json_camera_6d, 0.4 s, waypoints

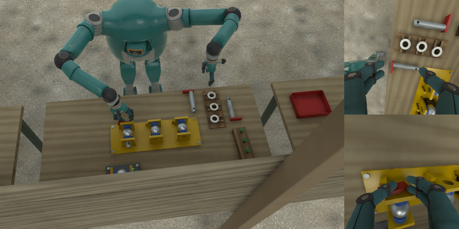R -251 25 1670, 22 51 83, 96 -26 -10, 20, tips 0 -19 146, 12 18 147, -12 19 147. L 196 -206 1676, -3 49 87, 22 86 -47, 74, tips 0 46 145, 12 -45 147, -12 -45 147. Base. Camera 1558, 2 -49 -87
{"right": {"position": [-0.251, 0.025, 1.670], "rotation": [-0.169, -0.820, 0.548, 0.960, -0.262, -0.097], "gripper": 0.020, "thumb": [0.000, -0.019, 0.146], "index": [0.012, 0.018, 0.147], "middle": [-0.012, 0.019, 0.147]}, "left": {"position": [0.196, -0.206, 1.676], "rotation": [0.976, -0.179, 0.128, 0.219, 0.855, -0.470], "gripper": 0.074, "thumb": [0.000, 0.046, 0.145], "index": [0.012, -0.045, 0.147], "middle": [-0.012, -0.045, 0.147]}, "base": [0.000, 0.000, 0.000]}

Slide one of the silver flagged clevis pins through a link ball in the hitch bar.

{"right": {"position": [-0.251, 0.030, 1.667], "rotation": [-0.167, -0.819, 0.549, 0.954, -0.275, -0.121], "gripper": 0.020, "thumb": [0.000, -0.019, 0.146], "index": [0.012, 0.018, 0.147], "middle": [-0.012, 0.017, 0.146]}, "left": {"position": [0.196, -0.207, 1.676], "rotation": [0.975, -0.179, 0.128, 0.219, 0.855, -0.470], "gripper": 0.074, "thumb": [0.000, 0.047, 0.145], "index": [0.012, -0.045, 0.147], "middle": [-0.012, -0.045, 0.147]}, "base": [0.000, 0.000, 0.000]}
